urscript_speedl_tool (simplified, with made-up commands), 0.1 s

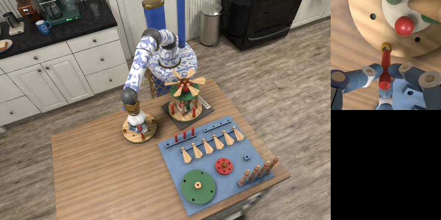R -208 921 588, 4 100 -7, 96 -2 28, 8, tips 0 -13 146, 10 6 147, -10 6 146. Base. Camera 1033, -7 79 61, 100 8 0

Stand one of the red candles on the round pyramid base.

speedl(in_tool([0.000, 0.003, 0.024, 0.00, 0.00, 0.00]), a=5)
rq_move(255)
set_thumb([0.000, 0.000, 0.000])
set_index([0.000, 0.000, 0.000])
set_middle([0.000, 0.000, 0.000])
set_base([0.000, 0.000, 0.00])
